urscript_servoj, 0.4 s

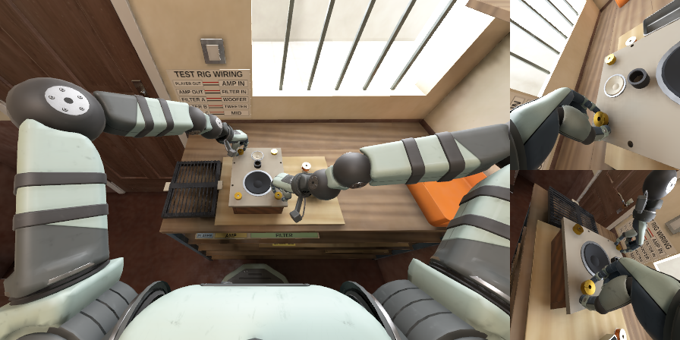R joints 126 39 52 140 36 21 -43, 380 -81 126, 0 0 -100, 73 69 0, 15, tips 12 21 104, 12 60 106, 5 37 56, -8 35 50. L joints 123 15 34 93 12 -7 -48, 573 57 125, 0 1 -100, -73 68 1, 15, tips 12 -20 104, 13 -58 105, 5 -36 56, -9 -34 51. Torso joints 753. Base. Head 0 55. Camera 126 0 636, 57 0 -82, 0 -100 0
servoj([2.1930, 0.6848, 0.9004, 2.4415, 0.6321, 0.3645, -0.7541]) # right
rq_move(207) # right
set_thumb([0.012, 0.021, 0.104]) # right
set_index([0.012, 0.060, 0.106]) # right
set_middle([0.005, 0.037, 0.056]) # right
set_ring([-0.008, 0.035, 0.050]) # right
servoj([2.1510, 0.2611, 0.5923, 1.6163, 0.2062, -0.1304, -0.8443]) # left
rq_move(209) # left
set_thumb([0.012, -0.020, 0.104]) # left
set_index([0.013, -0.058, 0.105]) # left
set_middle([0.005, -0.036, 0.056]) # left
set_ring([-0.009, -0.034, 0.051]) # left
set_torso([0.753])
set_base([0.000, 0.000, 0.0000])
set_head([0.0015, 0.9597])

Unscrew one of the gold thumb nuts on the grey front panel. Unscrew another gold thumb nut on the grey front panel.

servoj([2.3084, 0.2214, 0.9187, 2.4930, 0.9785, 0.4785, 0.3844]) # right
rq_move(206) # right
set_thumb([0.012, 0.020, 0.104]) # right
set_index([0.012, 0.059, 0.106]) # right
set_middle([0.005, 0.036, 0.061]) # right
set_ring([-0.008, 0.034, 0.054]) # right
servoj([2.0534, 0.2439, 0.5215, 1.3494, -0.0600, -0.6111, -1.2990]) # left
rq_move(206) # left
set_thumb([0.013, -0.020, 0.104]) # left
set_index([0.013, -0.059, 0.105]) # left
set_middle([0.005, -0.036, 0.061]) # left
set_ring([-0.009, -0.034, 0.055]) # left
set_base([0.000, 0.000, 0.0001])
